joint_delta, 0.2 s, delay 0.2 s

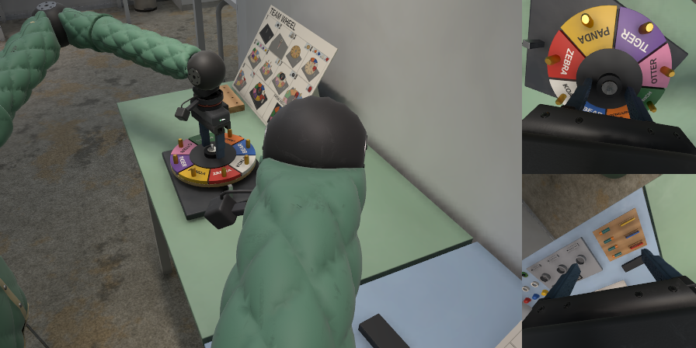R joints 119 59 -91 119 -65 103 -110, 598 -266 287, 0 0 -100, 11 99 0, 110. L joints 123 73 -118 125 99 -87 71, 601 392 76, 0 0 -100, -36 93 0, 60. Torso joints 489. Base. Camera 474 -559 706, 21 77 -60, 97 -26 -1

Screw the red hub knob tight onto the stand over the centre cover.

R500500500499500500499500 L501415505404540513503500 B500500500
